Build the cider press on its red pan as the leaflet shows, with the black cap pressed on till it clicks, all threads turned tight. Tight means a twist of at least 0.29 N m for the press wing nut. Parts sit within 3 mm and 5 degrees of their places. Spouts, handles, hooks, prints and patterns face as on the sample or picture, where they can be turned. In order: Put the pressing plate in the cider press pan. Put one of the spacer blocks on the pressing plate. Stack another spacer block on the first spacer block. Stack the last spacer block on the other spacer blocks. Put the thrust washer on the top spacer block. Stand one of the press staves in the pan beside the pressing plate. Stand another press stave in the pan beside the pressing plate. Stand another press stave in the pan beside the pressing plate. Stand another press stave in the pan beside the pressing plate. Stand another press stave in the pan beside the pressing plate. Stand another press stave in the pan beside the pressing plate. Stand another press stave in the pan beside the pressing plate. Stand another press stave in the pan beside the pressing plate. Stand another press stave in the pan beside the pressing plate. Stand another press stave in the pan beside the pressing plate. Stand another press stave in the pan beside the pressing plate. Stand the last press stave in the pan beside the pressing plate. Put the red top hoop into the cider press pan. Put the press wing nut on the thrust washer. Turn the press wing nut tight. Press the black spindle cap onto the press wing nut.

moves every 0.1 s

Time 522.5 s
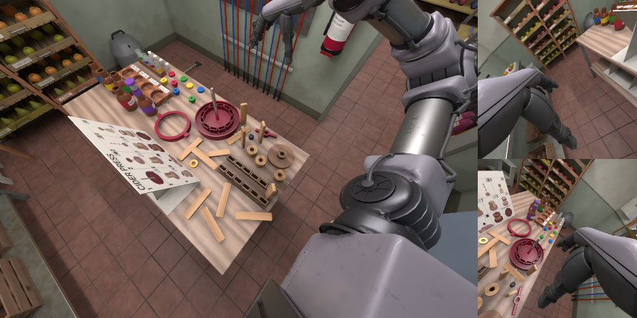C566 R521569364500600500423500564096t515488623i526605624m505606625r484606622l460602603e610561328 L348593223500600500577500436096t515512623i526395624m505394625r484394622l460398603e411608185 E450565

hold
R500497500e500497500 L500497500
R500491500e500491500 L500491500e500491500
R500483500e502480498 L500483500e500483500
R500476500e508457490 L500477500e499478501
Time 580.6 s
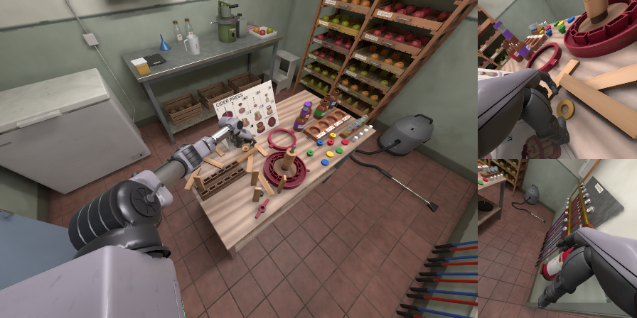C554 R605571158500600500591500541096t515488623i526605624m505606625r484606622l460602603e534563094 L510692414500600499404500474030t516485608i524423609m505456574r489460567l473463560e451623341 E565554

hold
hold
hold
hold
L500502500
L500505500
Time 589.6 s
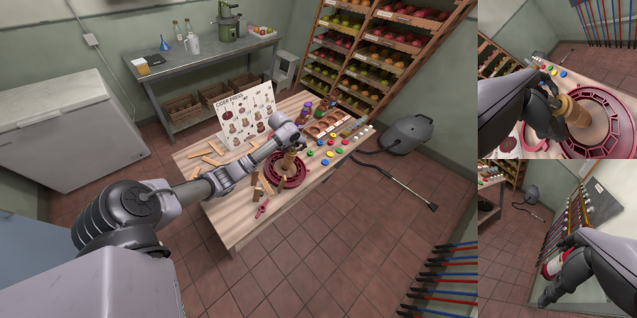C554 R605571158500600500591500541096t515488623i526605624m505606625r484606622l460602603e534563094 L565653375498600502403499474025t515481608i523427609m505455563r488458556l473461552e483633322 E565554

Lt500505501i500494501m500500502r500501503l500501502
Lt500504500i500494501m500503505r500501505l500501504
Lt500502500i500495501m500501509r500501506l500501505
Li500499500r500501506l500501505
Li500501500m500500507r500501505
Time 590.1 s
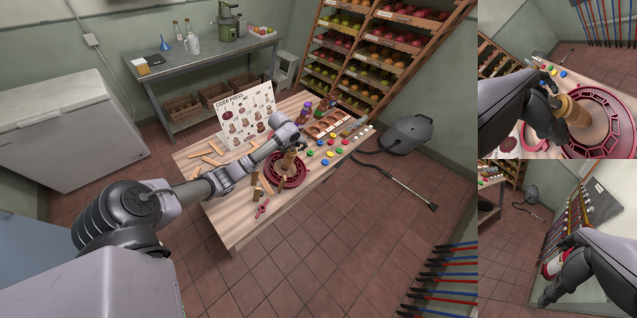C554 R605571158500600500591500541096t515488623i526605624m505606625r484606622l460602603e534563094 L565653375498600502403499474032t515486609i524420610m505457571r489459562l473462557e483633322 E565554

L500498500m500499505l500500502
L500488500m500500502r500500502
L500476500500501500500r500500501
L500474499502507499500m500500499
L499479497504515498500
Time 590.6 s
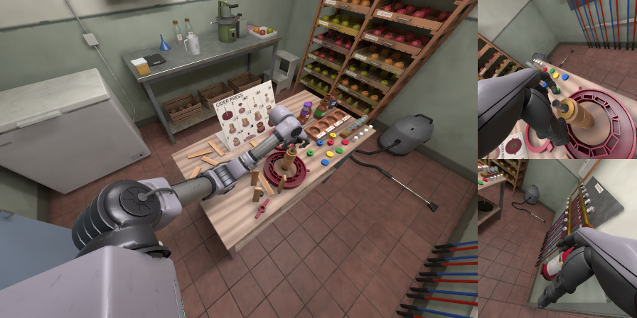C554 R605571158500600500591500541096t515488623i526605624m505606625r484606622l460602603e534563094 L565646374499600503402500478031t515486609i524422610m505457575r489460566l473462559e484630324 E565554

L498484494504518498500
L497488493504518499500
L496493490504519499500
L495497488504519498500
L494500486504518498500
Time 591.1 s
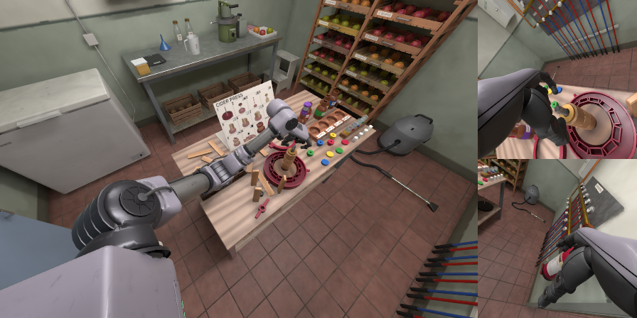C554 R605571158500600500591500541096t515488623i526605624m505606625r484606622l460602603e534563094 L563640370505599511401503513032t515486609i524422610m505457575r489460566l473462559e480629327 E565554

L494502484504517498500
L496503488503513499500
L497501493501508499500
L499500496500504500500
hold
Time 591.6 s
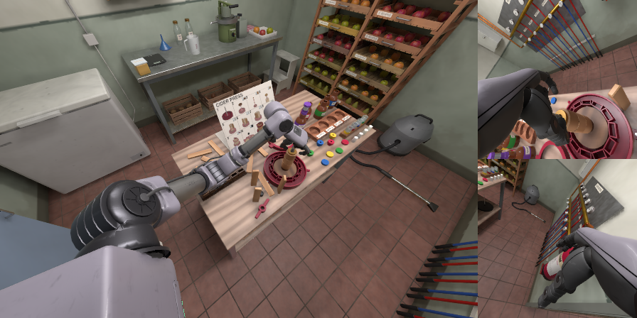C554 R605572158500600500591500541096t515488623i526605624m505606625r484606622l460602603e534563094 L561641365510598515406504534032t515486609i524422610m505457575r489460566l473462559e476631328 E565554

hold
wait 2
Lt500501503i500497505
Lt500508512i501489513
Lt500518515i502480514
Lt500522510i501482508
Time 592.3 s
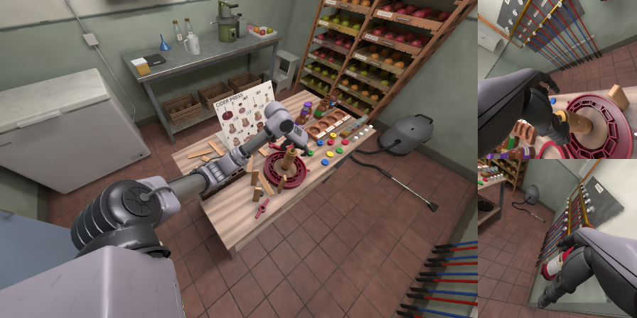C554 R605571158500600500591500541096t515488623i526605624m505606625r484606622l460602603e534563094 L561641365509599514406504534047t515494621i525408623m505457575r489460566l473462559e476631328 E565554

Lt500517502i501487501
Lt500509499
hold
hold
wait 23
Lt500498501i500501501
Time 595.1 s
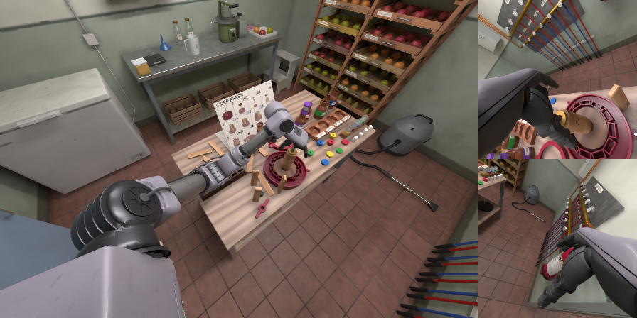C554 R605571158500600500591500541096t515488623i526605624m505606625r484606622l460602603e534563094 L561641365509599514406504534071t515512623i526395624m505457575r489460566l473462559e476631328 E565554

L499501497501503499500t500491501i499508501
L497501493501507498500t500488501i499511501
L495502489502512498500t500487500i499512500
L495502488503515497500t500489500i499510500
L494503486503517497500t500489500i499510500
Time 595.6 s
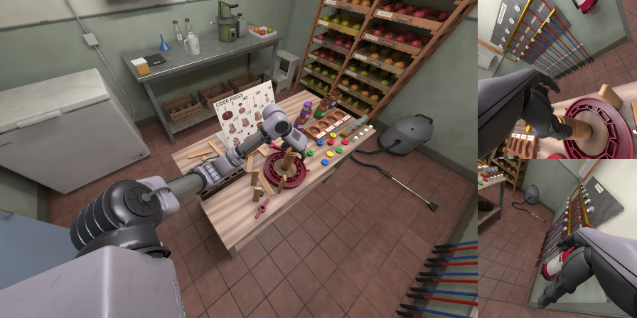C554 R605571158500600500591500541096t515488623i526605624m505606625r484606622l460602603e534563094 L559642360516597516414506552046t515495624i524412626m505457575r489460566l473462559e472632328 E565554

L494503486503517497500t500489500i499511500
L494503487503517497500t500489500i499511500
L494503487503517497500t500496500i499505500
L495502487503517497500t500498500i499504500
L495502486502517497500t500499500
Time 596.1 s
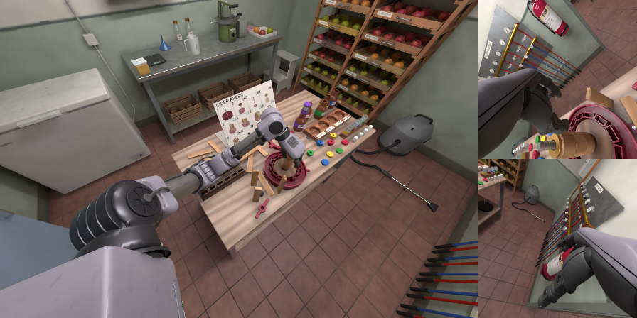C554 R605571158500600500591500541096t515488623i526605624m505606625r484606622l460602603e534563094 L557643352527595515436506576030t515485624i523423626m505457575r489460566l473462559e468632330 E565554

L493503485501517497500t500498500
L493503484501517496500t500497500i499505500m500500499
L493503484501517496500t501489499i499513498m500500497r500500498l500500498
L494504485501517496500t500499500i500501500m500500499r500500501l500500501
L495507488501517496500i501495500m500500501r500500501l500500501
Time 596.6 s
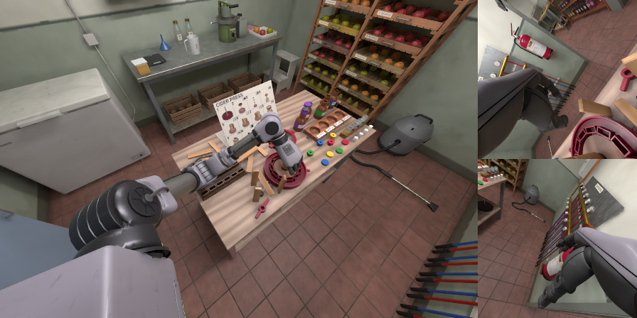C554 R605571158500600500591500541096t515488623i526605624m505606625r484606622l460602603e534563094 L553645344538592507464508593020t515479624i523430625m505457573r489460566l473462559e464633330 E565554

L496511491500517496500r500500501
L497515494500516496500
L498517497501515497500
L499517499501510498500
L500513500500505499500
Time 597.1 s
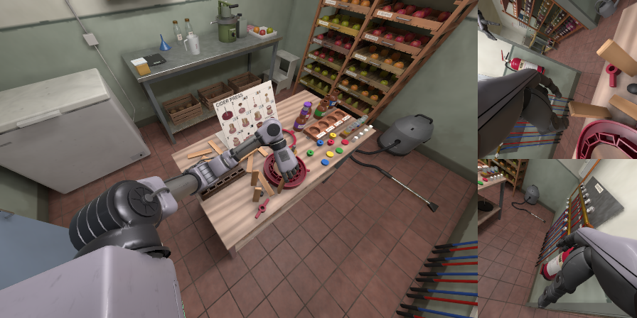C554 R605571158500600500591500541096t515488623i526605624m505606625r484606622l460602603e534563094 L552653341544590498488508599026t515482624i523425625m505456574r489460566l473462560e466634329 E565554

L499508500
hold
L500500500500500500500
hold
L500501500
L500506500
L500512500
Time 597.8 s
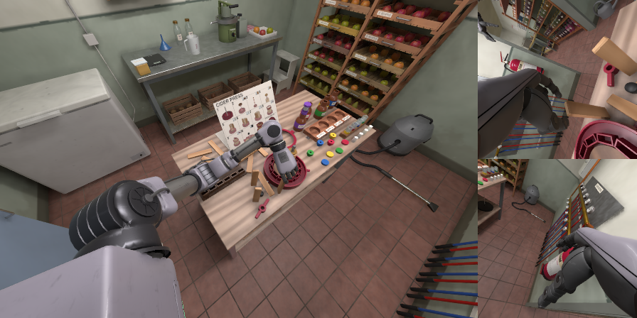C554 R605571158500600500591500541096t515488623i526605624m505606625r484606622l460602603e534563094 L552655341544590497490508599026t515482624i523425625m505456574r489460566l473462560e466634328 E565554

L500515500
L500512500
L500507500
hold
hold
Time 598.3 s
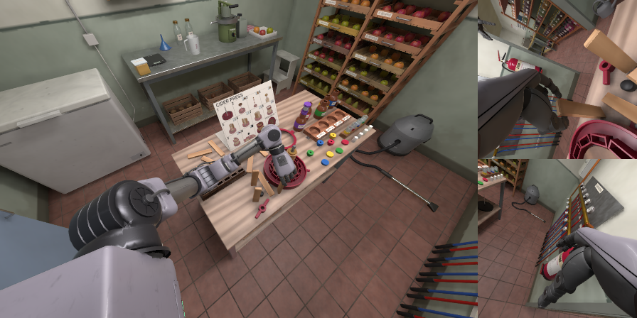C554 R605571158500600500591500541096t515488623i526605624m505606625r484606622l460602603e534563094 L552660341544590497489508599026t515482624i523425625m505456574r489460566l473462560e466636326 E565554

hold
Lt500496500i500503500
Lt500495500i500504500
Lt500495500i500504500
Lt500496500i500504500
Lt500496500i500504500
Li500504500
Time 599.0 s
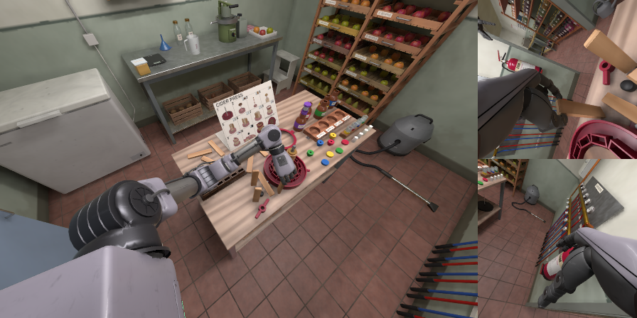C554 R605571158500600500591500541096t515488623i526605624m505606625r484606622l460602603e534563094 L552660341544590497489508599017t515475624i522431625m505456574r489460566l473462560e466636326 E565554

Lt500496500i500504500
Lt500499500i500501500
Lt501495499i500504499m500500499r500500499l500500499
Lt501492498i499507498m500500497r500500497l500500497
hold
Lt501492498i500508498m500500497r500500497l500500497
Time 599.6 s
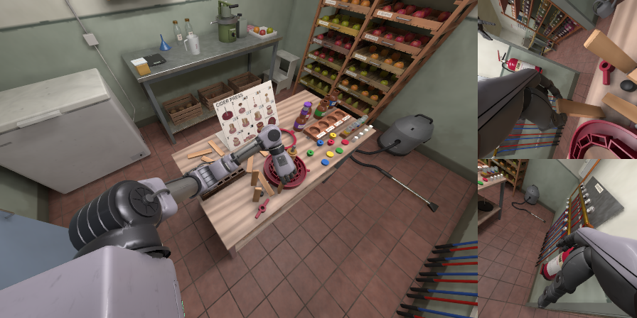C554 R605571158500600500591500541096t515488623i526605624m505606625r484606622l460602603e534563094 L552660341544590497489508599013t515473624i522433625m505456572r489460564l473462557e466636326 E565554

Lm500500497r500500497l500500498
Lm500500497l500500498
Lm500500497r500500497l500500498
hold
Lm500500497r500499497l500499498
hold
L500494500i499509498m500500497r500499498l500499498
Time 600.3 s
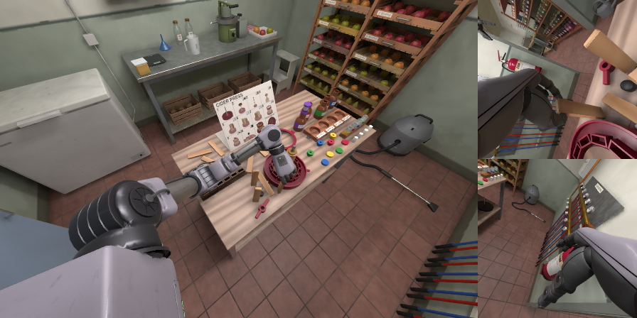C554 R605571158500600500591500541096t515488623i526605624m505606625r484606622l460602603e534563094 L552660341544590497489508599013t515473624i522433625m505456565r488459558l473461553e466636326 E565554

L500483500
L500473502500498500500
L499466505500492500500i499508498m500499498r500499499l500499499
L497467513500487500500
L494474525500484500500
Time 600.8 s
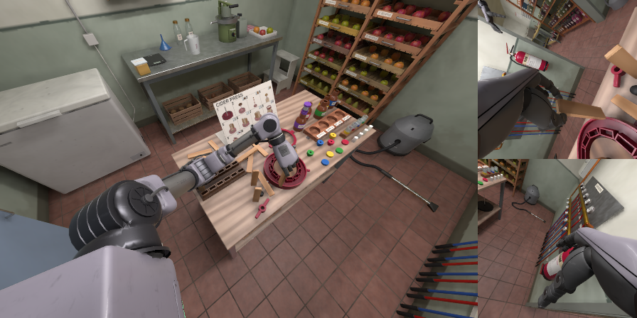C554 R605571158500600500591500541096t515488623i526605624m505606625r484606622l460602603e534563094 L551645345544590504476508597014t515473624i522433625m505455562r488458556l472460551e463631332 E565554

L492483535500483500500
L492491542500482500500
L495496546500482500500
L499498546500482499500
L505498542501482499500
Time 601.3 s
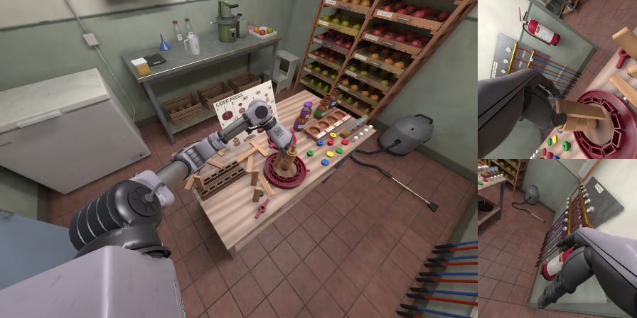C554 R605571158500600500591500541096t515488623i526605624m505606625r484606622l460602603e534563094 L549641369540590517445508583014t515473624i522433625m505455562r488458556l472460551e455623341 E565554

L510499539501482500500
L516500534501482500500
L520501531501482500500
L523502528501482500500
L527502527501482500500
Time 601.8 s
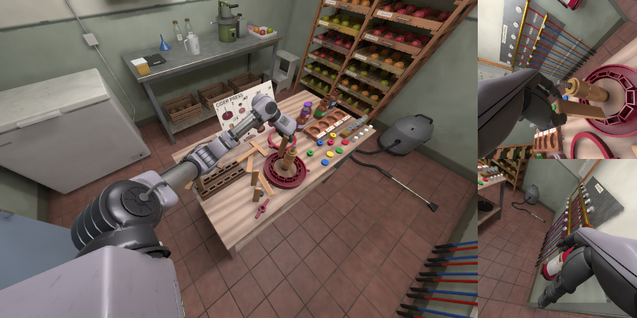C554 R605572158500600500591500541096t515488623i526605624m505606625r484606622l460602603e534563094 L558641388532590530421508560014t515473624i522433625m505455562r488458556l472460551e467622339 E565554

L532503525501482500500
L536503523501484500500
L535504520501485500500
L532504517501486500500
L522505509501488500500
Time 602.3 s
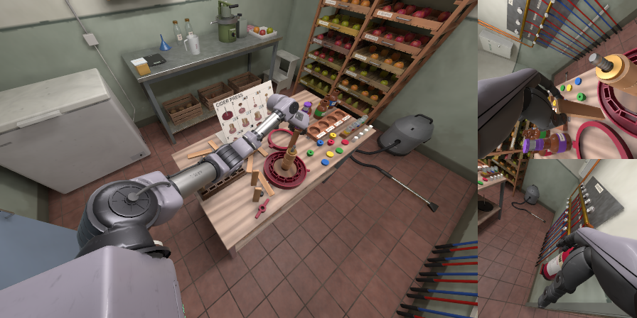C554 R605571158500600500591500541096t515488623i526605624m505606625r484606622l460602603e534563094 L575643399522590537407508535014t515473624i522433625m505455562r488458556l472460551e489616334 E565554

L511506501501491500500
L501507492501494500500
L495506484
L493505481
L493503484
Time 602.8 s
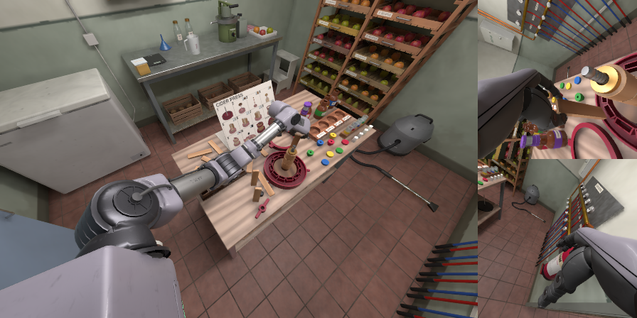C554 R605571158500600500591500541096t515488623i526605624m505606625r484606622l460602603e534563094 L574646393519590540404508528014t515473624i522433625m505455562r488458556l472460551e488622329 E565554

L495502489
L497502494
L499501497
hold
hold
